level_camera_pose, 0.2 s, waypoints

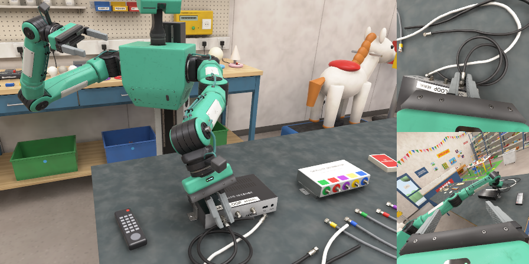R -331 114 955, 94 19 -29, -34 31 -89, 110. L 66 451 537, 39 87 -29, -89 28 -35, 17. Camera 492, 1 40 92, 100 -1 0
R417529489594519471466531411110 L516613384539587471411528465017

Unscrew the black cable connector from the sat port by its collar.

R417528489594519471466531411110 L517613385527591469408515465017
